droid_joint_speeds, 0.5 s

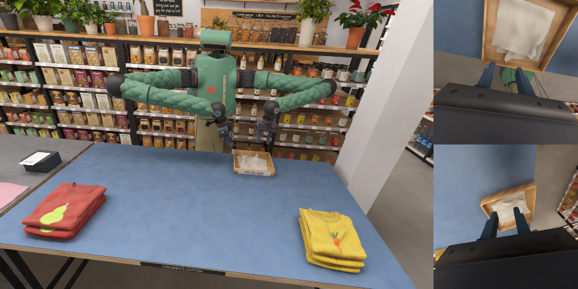R joints 98 40 -104 123 -85 58 7, 613 -9 160, -3 37 -93, -95 27 14, 34. L joints 95 58 -101 130 89 -79 56, 582 211 141, -2 -7 -100, -26 -96 7, 44. Torso joints 650. Base. Camera 1597 -281 711, -85 18 -49, 18 98 5

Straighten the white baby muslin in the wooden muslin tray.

[0.00, 0.00, 0.00, 0.00, 0.00, 0.00, 0.00, 0.69, -0.02, -0.06, 0.01, 0.01, -0.04, 0.00, 0.39, 0.60, 0.000, 0.000, 0.000, 0.000]
